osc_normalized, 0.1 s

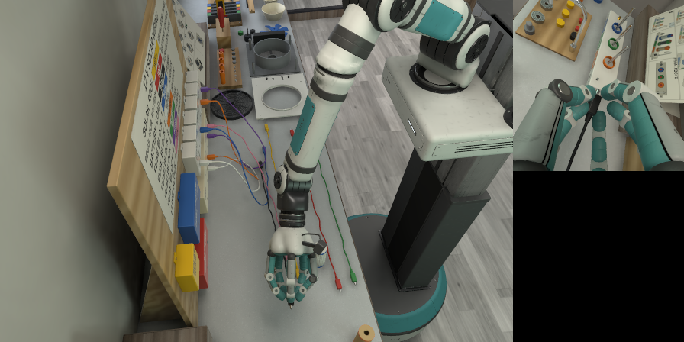R 500 436 240, 12 78 -62, 91 -34 -25, 23, tips 0 -19 147, 18 -6 147, 11 16 147, -11 17 147, -18 -7 147. Base. Camera 561 767 1059, -1 -65 -76, -100 8 -5

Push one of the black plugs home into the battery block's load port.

[0.000, 0.005, 0.003, 0.000, 0.000, 0.000, 0.76, 0.000, 0.000, 0.000, 0.000, 0.000, 0.000, 0.000, 0.000, 0.000, 0.000, 0.000, 0.000, 0.000, 0.000, 0.000, 0.000, 0.000, 0.000]
